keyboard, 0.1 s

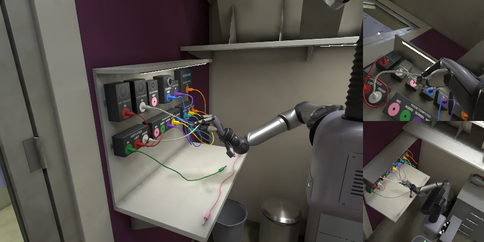R 47 263 803, -100 0 7, 0 -100 1, 0, tips 10 35 105, 14 42 105, 6 37 58, -8 34 52. Base. Camera 534, -1 30 96, 100 4 0

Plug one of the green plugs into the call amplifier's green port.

> a1 f1 s13 e3 ring 0 0 -2
